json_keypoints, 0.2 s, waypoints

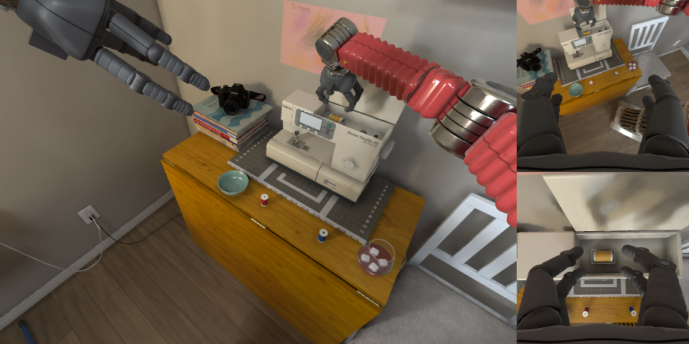R 745 -342 358, 38 -37 -85, -70 -71 0, 55, tips 18 -36 147, 18 36 147, -18 36 147, -18 -36 147. L 432 68 613, 32 -66 -68, -92 -39 -4, 126, tips 18 74 147, 18 -74 147, -18 -74 147, -18 74 147. Camera 91 -9 755, 68 -8 -73, -12 -99 0
{"right": {"points": [700.3, -298.0, 459.8, 771.8, -315.5, 357.8, 719.1, -369.1, 357.8], "thumb": [18.4, -35.5, 146.5], "index": [18.4, 35.6, 146.9], "middle": [-18.4, 35.6, 146.9], "ring": [-18.4, -35.6, 146.9]}, "left": {"points": [393.7, 146.9, 694.4, 364.6, 39.1, 609.2, 498.7, 96.6, 615.8], "thumb": [18.4, 74.0, 146.6], "index": [18.4, -74.1, 146.5], "middle": [-18.4, -74.1, 146.5], "ring": [-18.4, 74.1, 146.5]}}

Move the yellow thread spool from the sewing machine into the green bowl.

{"right": {"points": [704.8, -304.4, 448.1, 776.3, -321.9, 346.1, 723.5, -375.5, 346.1], "thumb": [18.4, -35.2, 146.4], "index": [18.4, 36.0, 146.9], "middle": [-18.4, 36.0, 146.9], "ring": [-18.4, -35.9, 146.9]}, "left": {"points": [393.7, 146.8, 694.4, 364.7, 38.9, 609.2, 498.8, 96.5, 615.9]}}
